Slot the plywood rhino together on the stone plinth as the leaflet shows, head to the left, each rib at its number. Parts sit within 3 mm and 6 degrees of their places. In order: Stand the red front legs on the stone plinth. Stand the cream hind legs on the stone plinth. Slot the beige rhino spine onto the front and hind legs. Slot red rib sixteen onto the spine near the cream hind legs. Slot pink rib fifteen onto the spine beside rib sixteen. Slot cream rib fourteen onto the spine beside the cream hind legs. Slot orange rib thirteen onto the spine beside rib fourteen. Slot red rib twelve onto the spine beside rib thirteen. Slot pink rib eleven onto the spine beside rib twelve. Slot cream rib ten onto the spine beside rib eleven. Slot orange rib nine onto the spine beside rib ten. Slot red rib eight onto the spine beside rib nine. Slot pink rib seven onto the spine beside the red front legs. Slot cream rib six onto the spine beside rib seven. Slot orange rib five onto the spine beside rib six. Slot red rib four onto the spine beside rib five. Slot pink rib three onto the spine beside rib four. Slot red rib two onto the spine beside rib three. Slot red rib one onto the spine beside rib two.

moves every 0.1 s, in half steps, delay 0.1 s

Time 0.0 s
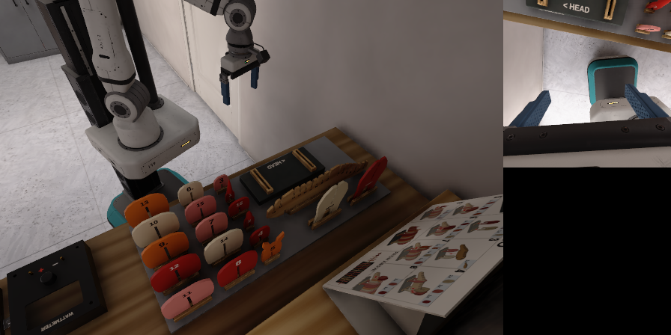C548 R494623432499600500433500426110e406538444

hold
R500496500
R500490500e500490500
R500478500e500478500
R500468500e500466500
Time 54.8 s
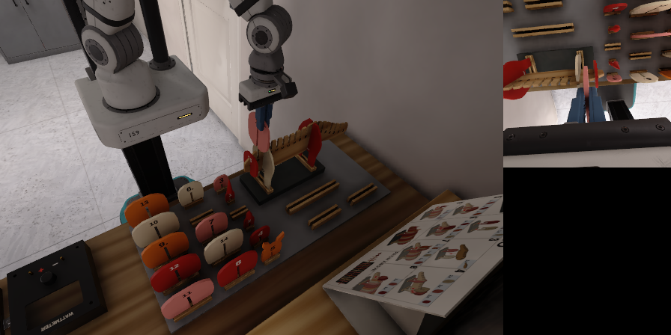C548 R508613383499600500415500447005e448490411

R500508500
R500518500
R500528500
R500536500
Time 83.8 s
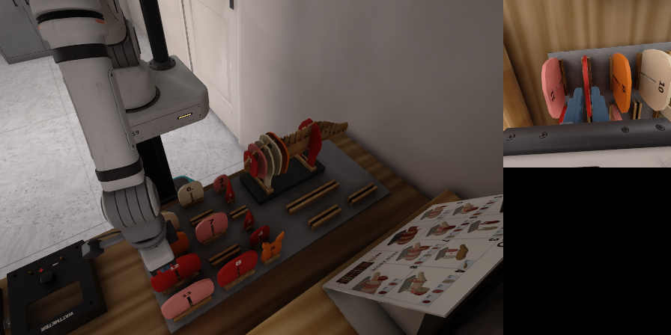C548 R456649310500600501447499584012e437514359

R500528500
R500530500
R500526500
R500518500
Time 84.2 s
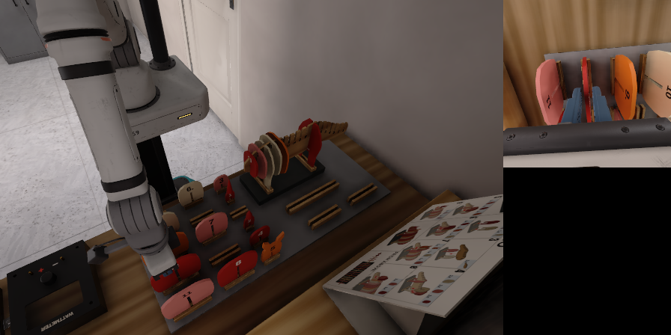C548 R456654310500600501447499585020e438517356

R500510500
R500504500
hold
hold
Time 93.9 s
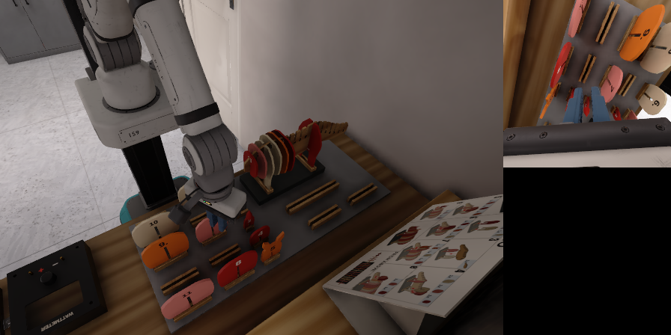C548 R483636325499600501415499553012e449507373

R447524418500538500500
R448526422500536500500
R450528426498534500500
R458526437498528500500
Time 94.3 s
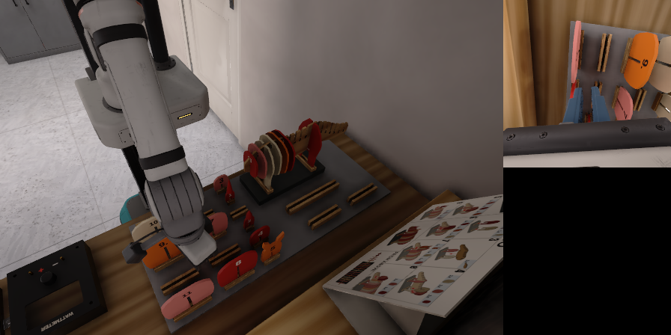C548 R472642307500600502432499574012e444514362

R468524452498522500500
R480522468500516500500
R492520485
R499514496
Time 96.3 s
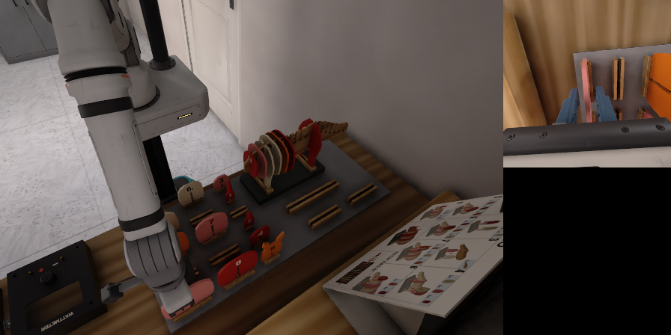C548 R465658296500600501447499585024e443527350

R500500502500500500476
hold
hold
hold
hold
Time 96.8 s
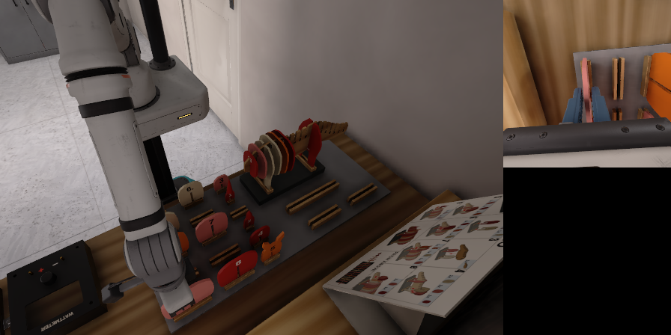C548 R465658296500600501447499585008e443527350

hold
R500498500
R500492500
R500484500
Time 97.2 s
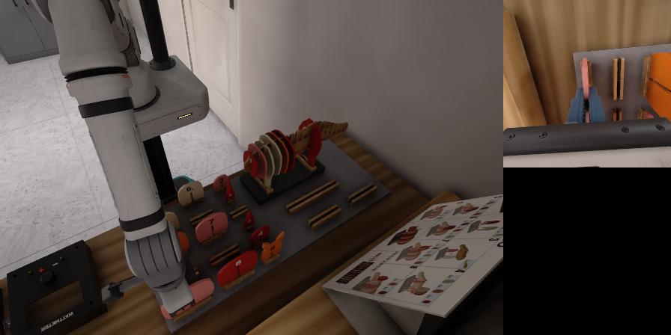C548 R465658296500600501447499585005e443527350

R498468500500498500500
R500454502500494500500
R503438506500488500500
R510424513500480500500
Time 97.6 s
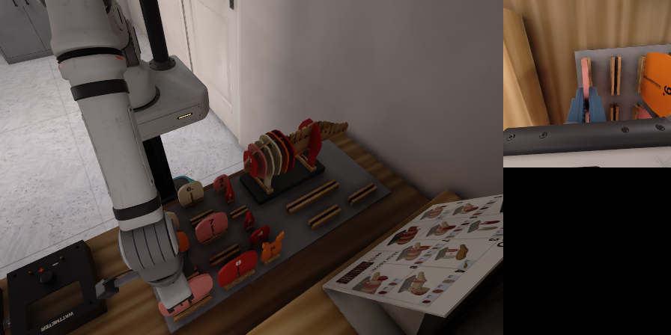C548 R465651296500600501444499583005e442523352

R520414528500472500500
R528412545500468500500
R538418558500466500500
R545428567502466500500
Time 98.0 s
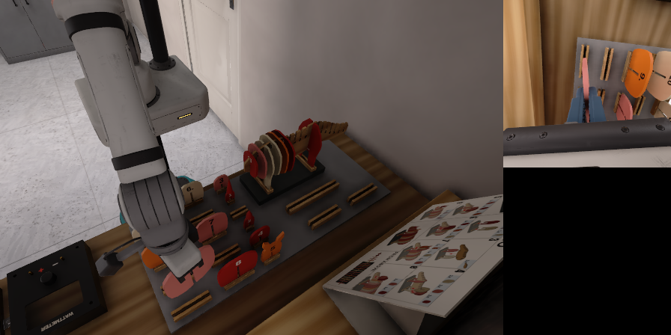C548 R469633303500600500428500570005e441512363

R549438572502466502500
R552444578500466500500
R555450582500466500500
R555456584502466500500
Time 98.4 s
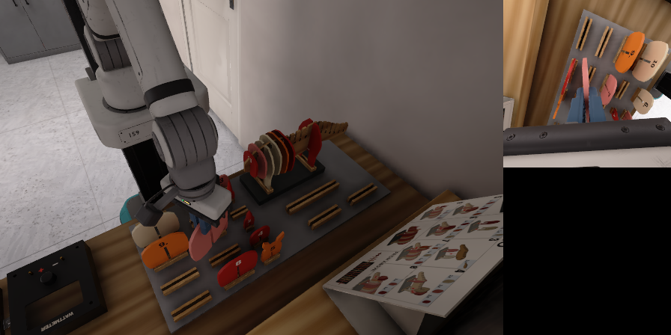C548 R479621317499600500415499552005e443502377

R557462585502466500500
R557468587502466500500
R557470587500466500500
R557472587500466500500
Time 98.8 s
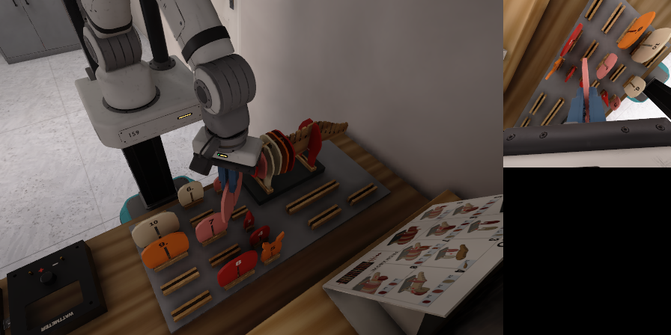C548 R492612337499600500403499526005e444496390

R560474589502466500500
R560478589502466500500
R560478589502466500500
R560480589500466500500
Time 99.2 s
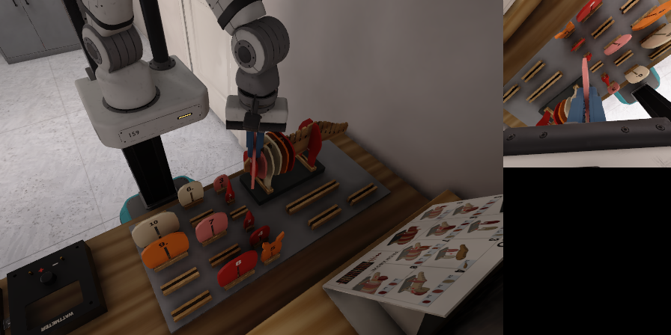C548 R504607356499600500400499501005e446492400

R562482589500466498500
R562484591502466500500
R560488591502466500500
R560492589502466500500
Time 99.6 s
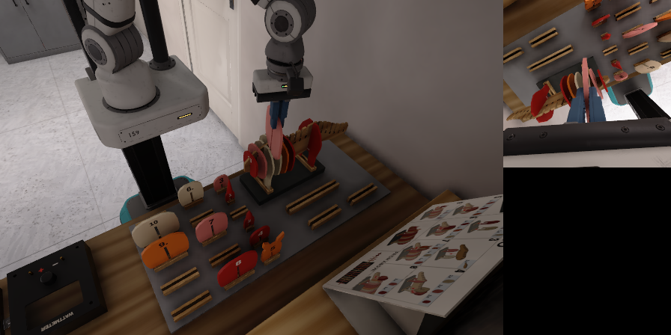C548 R517603375499600500403499476005e449491408

R557500585502468500500
R552508580500470500500
R542520563500476498500
R530528543502480498500
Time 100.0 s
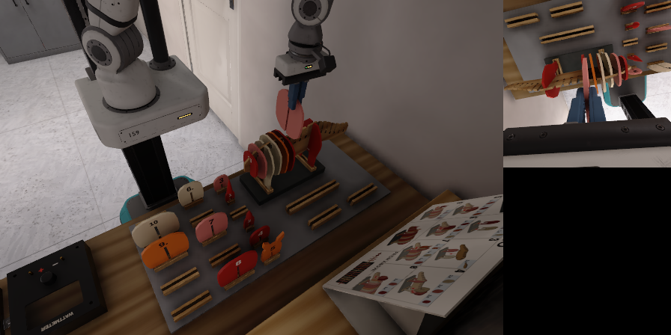C548 R529604393499600500411498454005e455493414

R515528522502488500500
R505522507500494500500
hold
R498502500
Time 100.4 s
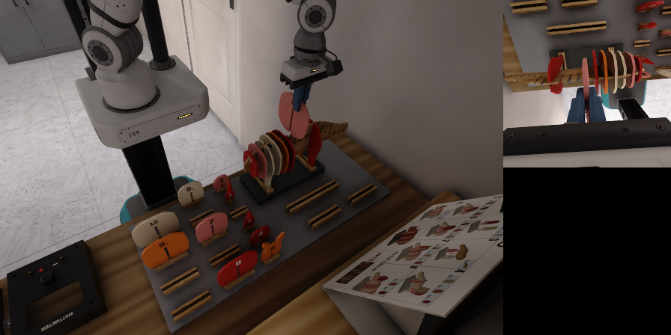C548 R532609397499600500415499447005e460495416

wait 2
R500502502
R500506502
R500516502
R502528500
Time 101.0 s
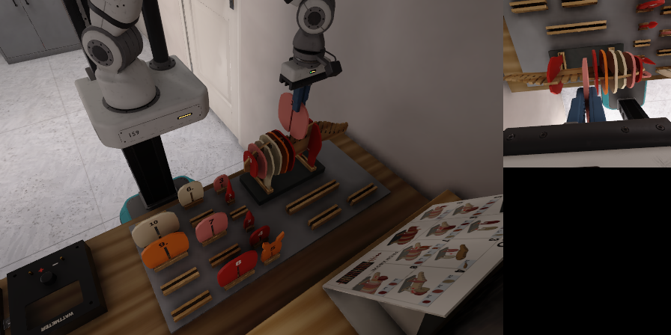C548 R532610397499600500415499447005e460495416

R500536500
R500538500
R500534500
R500534500
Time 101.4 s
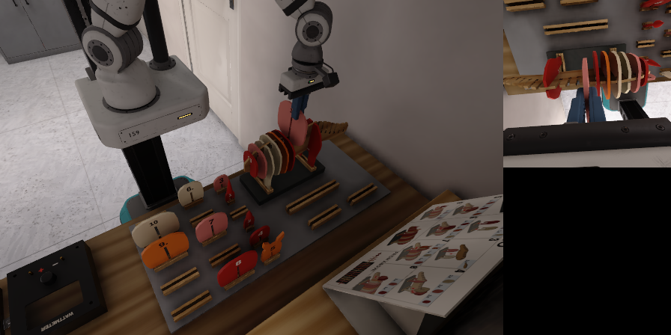C548 R532617397499600500415499447005e464498415

R500536500
R500542500
R500544500
R500542500
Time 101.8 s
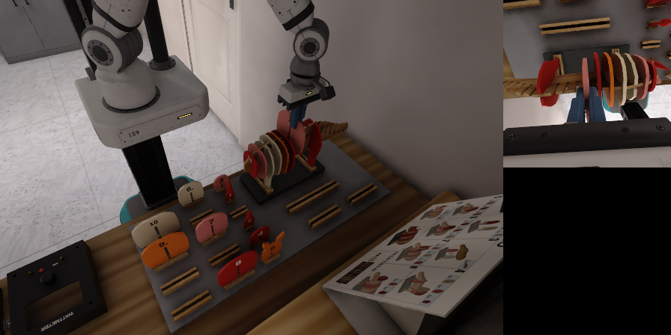C548 R532625397499600500415499447005e468501413

R500538500
R500534500
R500534500
R500534500
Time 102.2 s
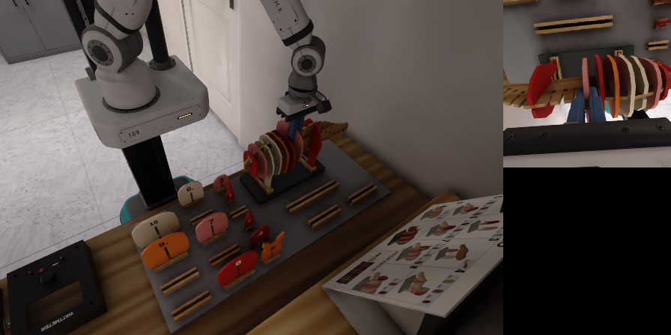C548 R532634397499600500415499447005e473504412

R500530500
R498522500
hold
R500502500
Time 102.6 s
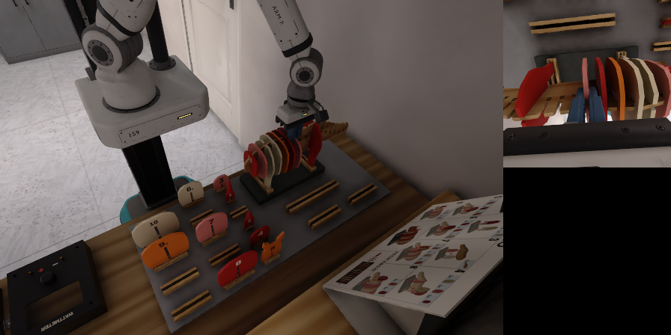C548 R532640397499600500415499447005e477508411

R500502500
hold
hold
hold
R500502500500498500510
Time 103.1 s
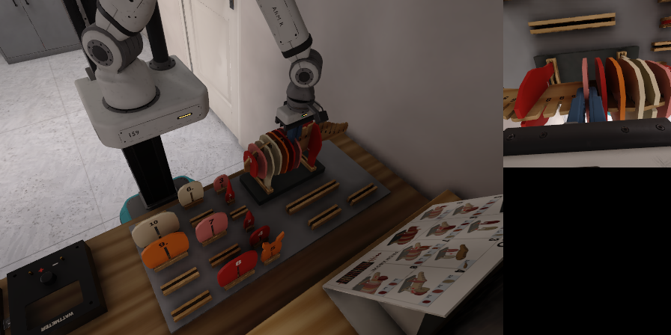C548 R532640397499600500415499447005e477508411

R500502500500498500507
R500502500500500500500
hold
R500498500
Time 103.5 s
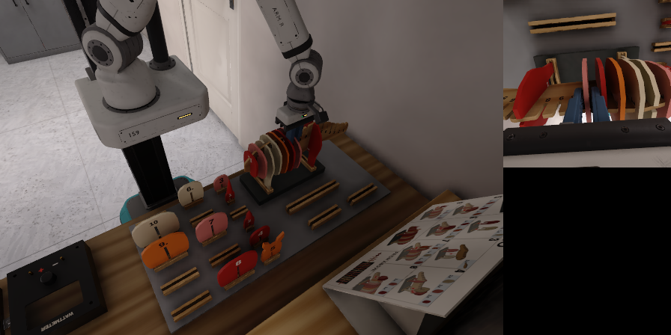C548 R532640397499600500415499447012e477508411

R500490500
R500478500
R498458500500502500500
R494444497500506500500
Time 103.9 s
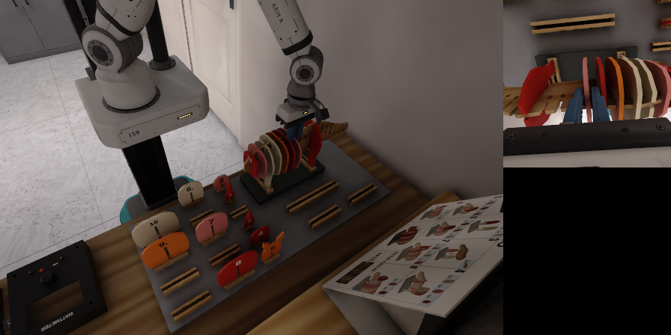C548 R532637397499600500415499447012e476507411

R476440485500518500500
R452448470500530500500
R432466458500536500500
R421484452500538500500
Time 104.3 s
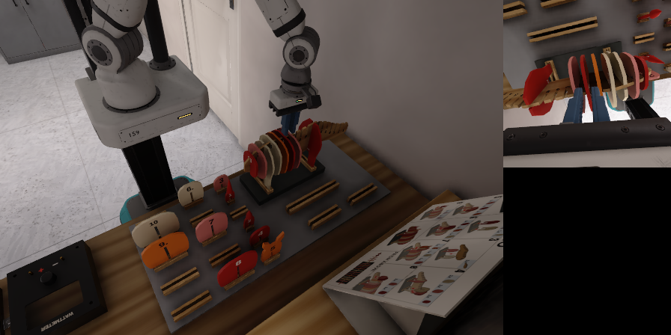C548 R527627394499600500409499458012e466500412

R419498450500536500500
R419506448500536500500
R419512448500536502500
R419514450500538502500
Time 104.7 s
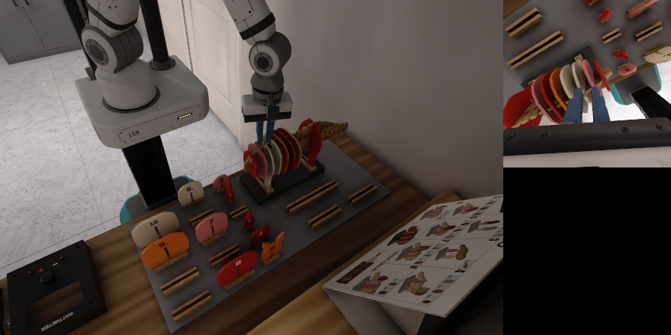C548 R508626382500600501401500487012e456495408

R419516450498538500500
R417518450498536500500
R417520450500536502500
R419522450500536502500
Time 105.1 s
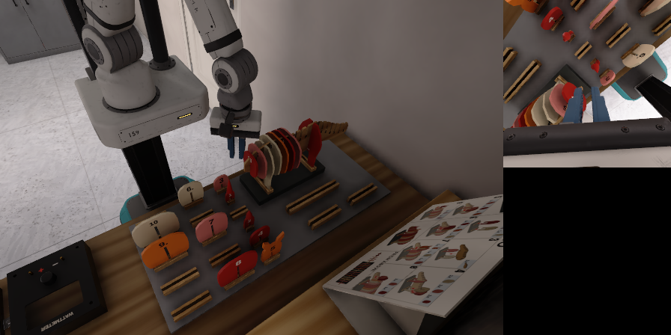C548 R490629372500600500401500514012e449493402

R421522450500536500500
R419522452498536500500
R419522452498538502500
R421524450500536502500
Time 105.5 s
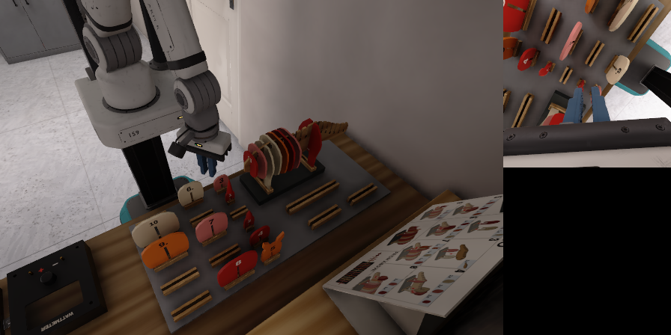C548 R473634361500600501409499541012e444493395

R419524450500536500500
R419524450498536500500
R419524450498536500500
R421526452500536502500
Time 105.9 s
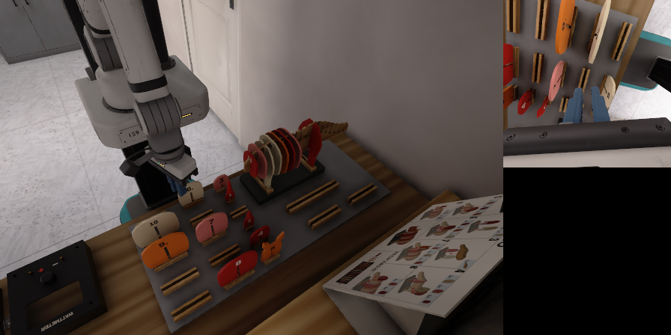C548 R456639351500600501423499564012e438496385

R425526453500536502500
R432526456498532500500
R445524467498526500500
R461524475500520502500
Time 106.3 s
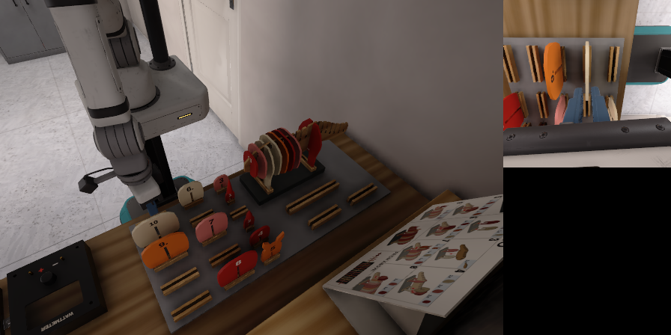C548 R441645341500600501441499581012e431499375

R480520484
R493518495500504500500
hold
R500504502
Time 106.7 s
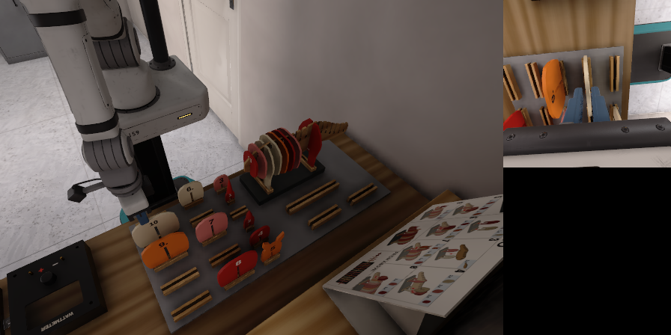C548 R437649338500600501447499585012e429503369

hold
hold
R500506500500500500512
R500514500
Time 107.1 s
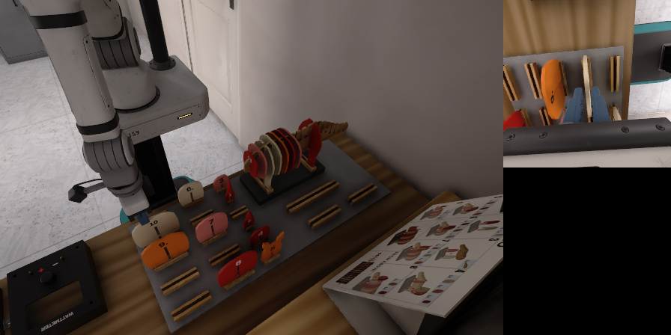C548 R437649339500600501447499585012e429503369

R500522500
R500528500
R500530500
R500526500
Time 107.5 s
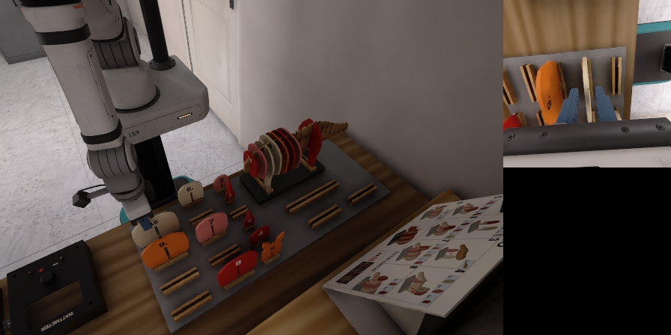C548 R437654339500600501447499585024e430506365

R500518500
R500510500
R500506500
hold
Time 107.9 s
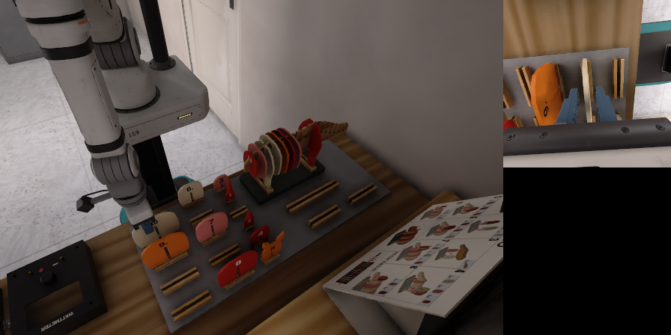C548 R437658339500600501447499585024e431509362

hold
hold
R500498500498500500476
hold
R500500500500500500500
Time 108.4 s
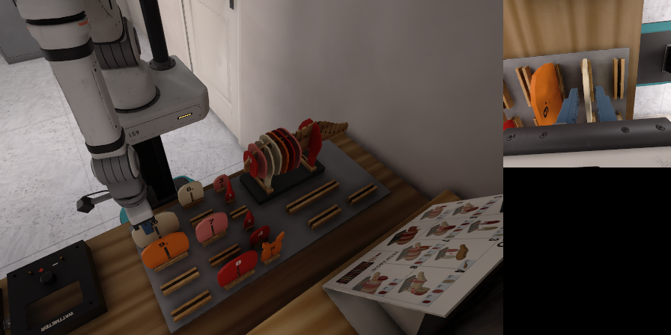C548 R437658338500600501447499585024e431510362

hold
hold
hold
hold
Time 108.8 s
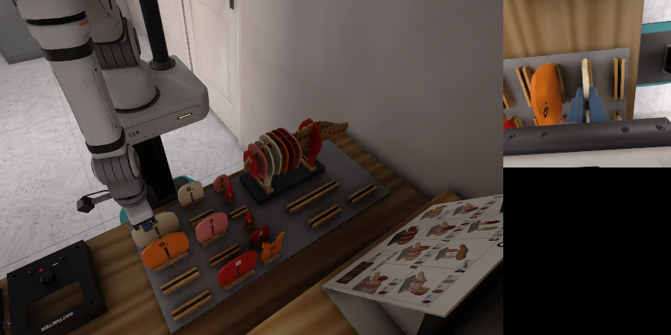C548 R437658338500600501447499585006e431510361

hold
R500496500
R500490500
R500480500500498500500
R500466502
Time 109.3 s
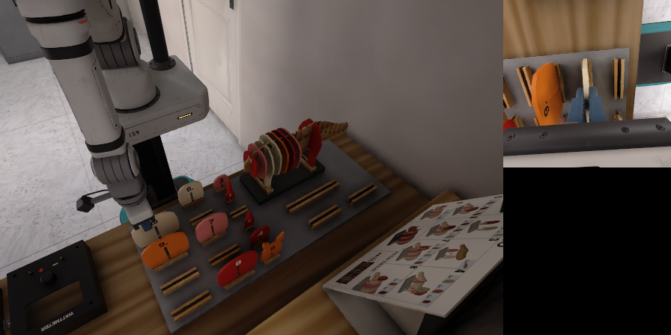C548 R437657338500600501447499585005e431509362

R502450504500492500500
R509436507500484500500
R522426513500476500500
R537420523500470500500
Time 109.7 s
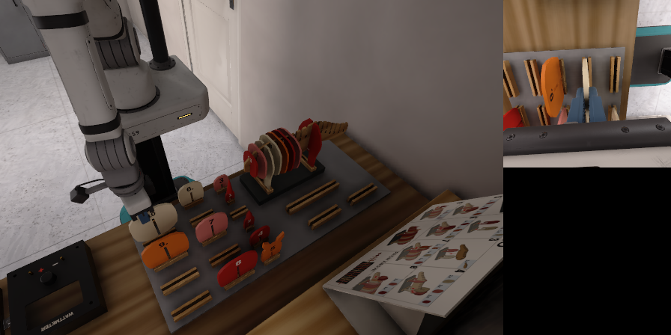C548 R438647339500600501442499581005e429502371

R553422534502466500500
R564430540502466500500
R572438543502466500500
R576444547500466500500
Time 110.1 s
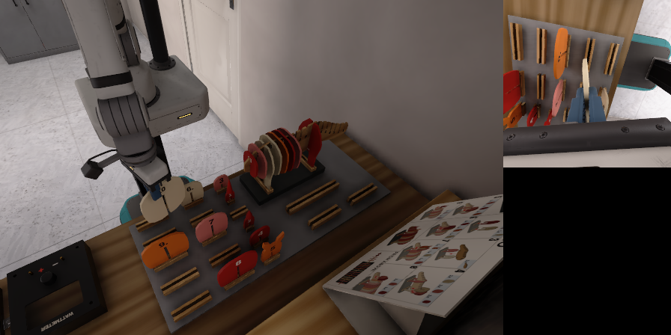C548 R448631345499600501424499565005e430492388

R579450550500466500500
R581456552502466500500
R583460552502466498500
R585464552502466498500
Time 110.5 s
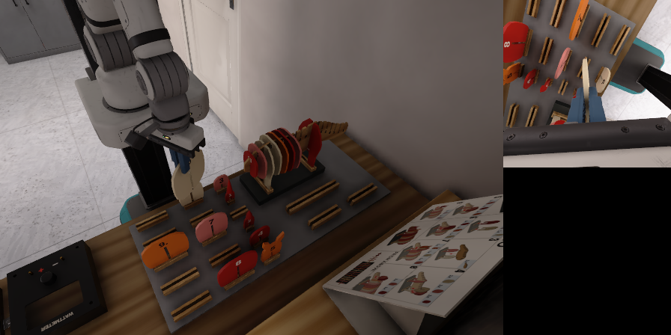C548 R463622355498600501412498547005e432488401

R585466552502466500500
R587470551500464500500
R587472553500464498500
R587474553502466498500
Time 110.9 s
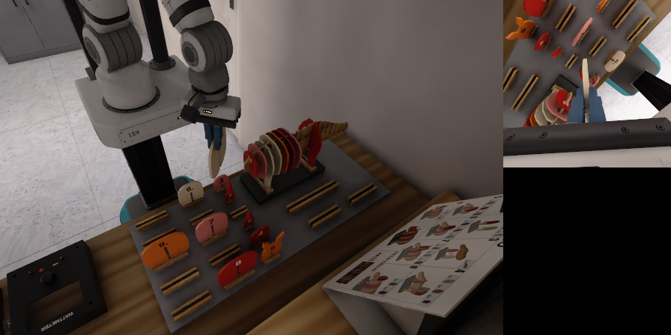C548 R483613367498600501402498520005e435487408

R587474553502466500500
R589476553502466500500
R592478555502466500500
R590480555500466498500
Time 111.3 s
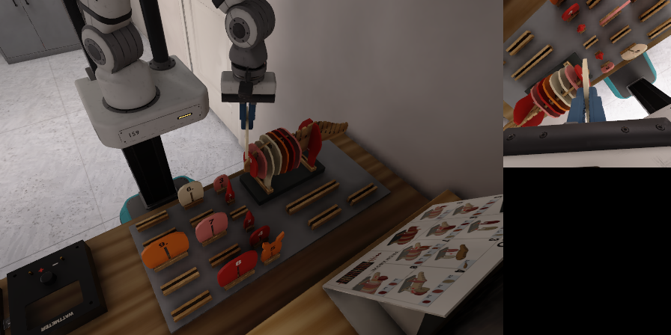C548 R501607378498600501400498495005e440488412

R590484555500466498500
R590486555502466500500
R587492553502466500500
R581502550500468500500
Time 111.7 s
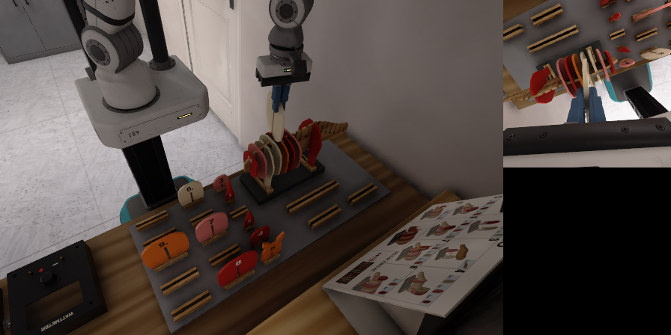C548 R520604390498600500405498470005e450491415

R568512542500472498500
R550524532500478498500
R531526518502484498500
R513524508502490500500
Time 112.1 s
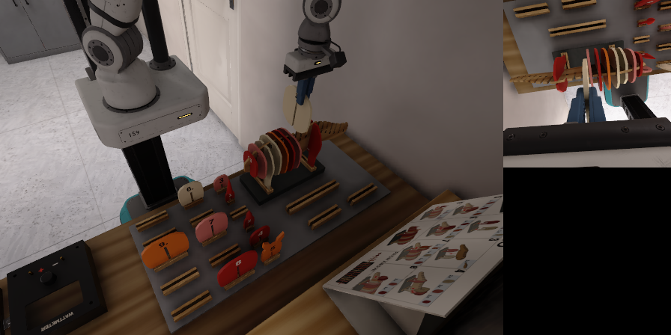C548 R534606399498600500413499451005e460495416

R504514501
R500506500
hold
hold
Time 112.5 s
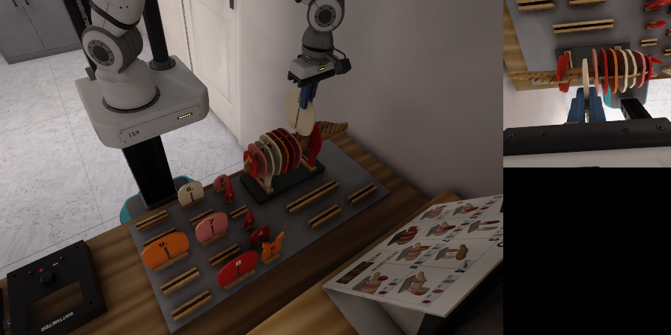C548 R536610400498600501415499447005e463497416

hold
R502502500
R502506498
R502516498
R500528500
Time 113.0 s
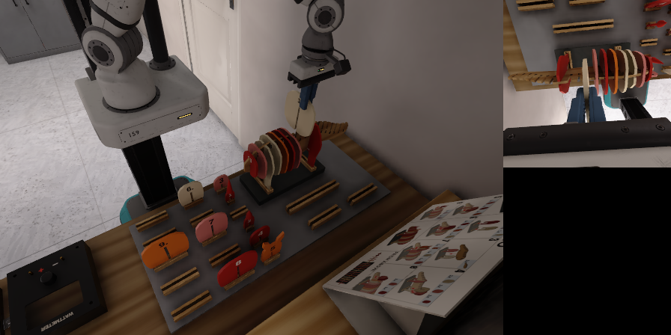C548 R536610400498600501415499447005e464497416

R500536500
R500536500
R498534500
R498534500
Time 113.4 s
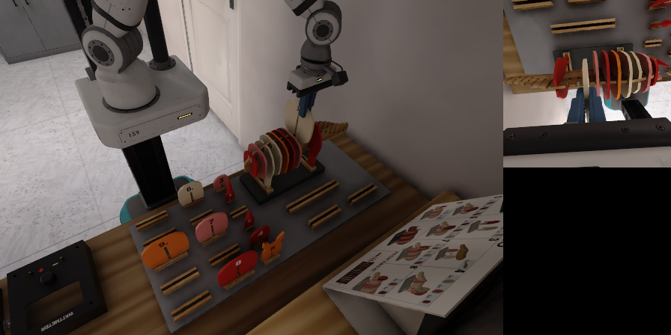C548 R537617400498600501415499447005e467500415

R500536500
R500542500
R500544500
R500542500
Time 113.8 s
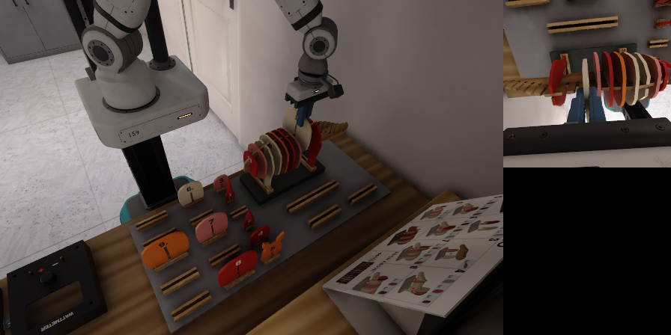C548 R536625400498600501415499447005e471503414

R500536500
R500534500
R500534500
R500534500
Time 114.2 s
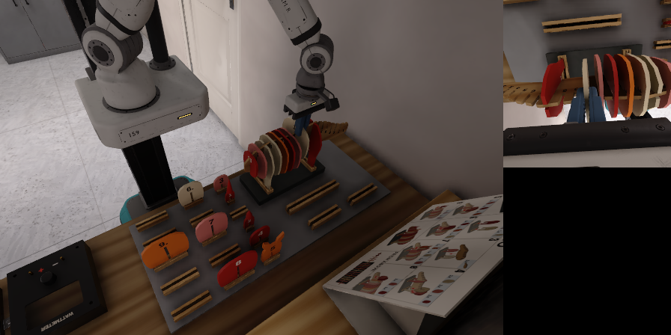C548 R536633400498600501415499447005e476506413

R500528500
R498522500
R498512500
hold
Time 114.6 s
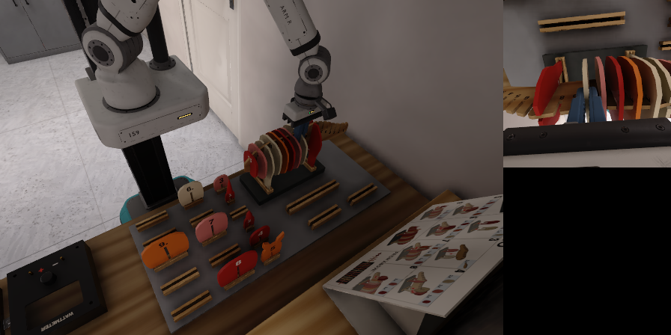C548 R536640400498600501415499447005e479509413

hold
R500502500500500500510
R500502500500500500507
hold
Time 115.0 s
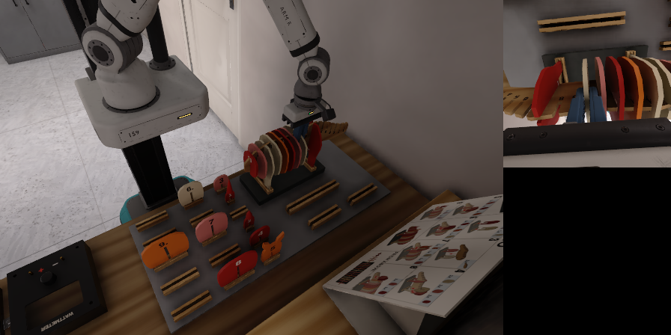C548 R536640400499600501415499447011e479509412

hold
R500494500
R500484500
R500468500
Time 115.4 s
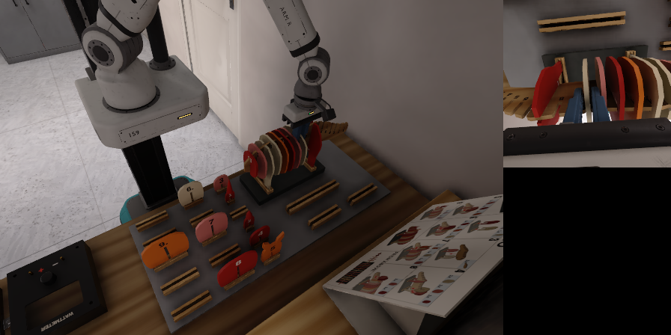C548 R536640400499600501415499447012e479509412

R498450500500502500500
R487440490500512500500
R464442470500524500500
R443456451500534500500
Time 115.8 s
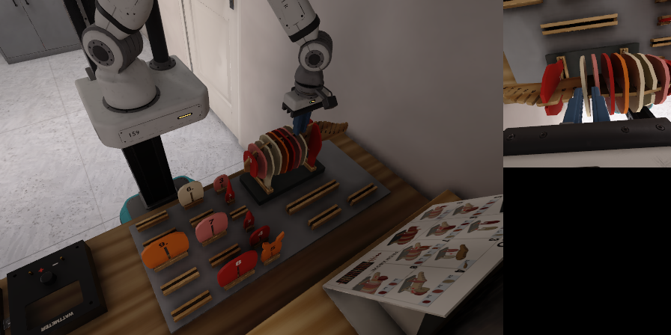C548 R534629399499600501412499452012e474504413

R430476440500536500500
R423492435500536500500
R421502433498536500500
R421508433498538502500
